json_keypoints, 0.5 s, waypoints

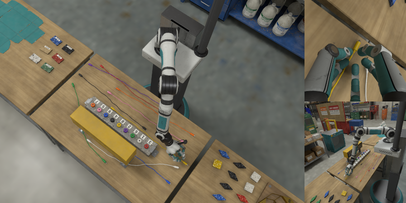R 449 459 52, 0 69 -72, 95 -22 -21, 28, tips 0 -22 147, 21 -7 146, 13 18 146, -13 18 146, -21 -7 146. Base. Camera 1022 525 1965, -37 -22 -90, -61 79 6
{"arm": {"points": [449.5, 375.4, 138.6, 426.5, 463.9, 57.3, 471.9, 453.6, 47.2], "thumb": [0.0, -21.9, 146.7], "index": [20.7, -6.9, 146.3], "middle": [12.8, 17.6, 146.4], "ring": [-12.7, 17.8, 146.1], "little": [-21.1, -6.9, 146.3]}, "base": [0.0, 0.0, 0.000]}

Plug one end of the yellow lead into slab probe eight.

{"arm": {"points": [451.3, 407.0, 118.3, 428.0, 495.5, 37.0, 474.1, 485.0, 26.8], "thumb": [0.0, -22.3, 146.3], "index": [20.8, -6.8, 146.8], "middle": [13.3, 17.5, 146.3], "ring": [-12.8, 18.1, 146.2], "little": [-21.2, -7.1, 146.2]}, "base": [0.1, -0.1, 0.000]}
